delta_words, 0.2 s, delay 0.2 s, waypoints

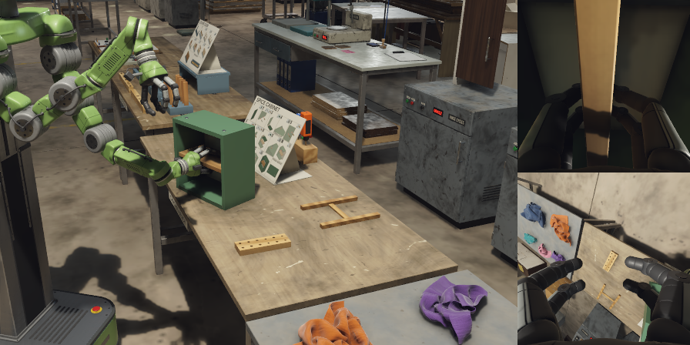R -284 509 1704, 33 88 -34, -62 48 62, 56, tips 18 -36 136, 18 37 136, -18 36 136, -18 -36 136. L -176 834 2148, 71 2 70, 1 -100 2, 9, tips 19 10 144, 18 -15 146, -18 -16 146, -18 9 145. Base. Camera 988, 0 39 92, 100 0 0

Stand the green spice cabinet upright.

R left 2 up 1 tipaway 0 close 1t500500500i500500500m500500500r500500500 L left 2 up 1 near 1 tipright 1 open 1t500502500i500499500m500499500r500501500 B500501500
